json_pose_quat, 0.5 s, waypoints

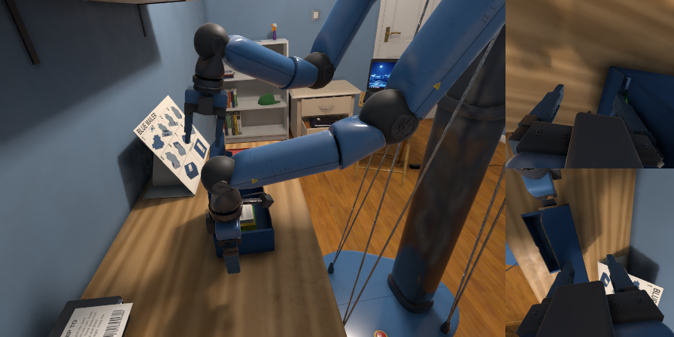R 606 -9 295, 24 -1 -97, 97 -4 24, 63. L 566 164 80, 0 -12 -99, -4 -99 12, 94. Base. Camera 550 635 565, -9 -86 -50, -99 14 -7
{"right": {"position": [0.606, -0.009, 0.295], "rotation": [0.087, 0.717, 0.686, 0.083], "gripper": 0.063}, "left": {"position": [0.566, 0.164, 0.080], "rotation": [0.062, 0.998, -0.022, 0.000], "gripper": 0.094}, "base": [0.000, 0.000, 0.000]}

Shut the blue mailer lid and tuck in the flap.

{"right": {"position": [0.608, -0.011, 0.291], "rotation": [0.088, 0.717, 0.687, 0.081]}, "left": {"position": [0.565, 0.165, 0.071], "rotation": [0.054, 0.998, -0.021, -0.002]}}
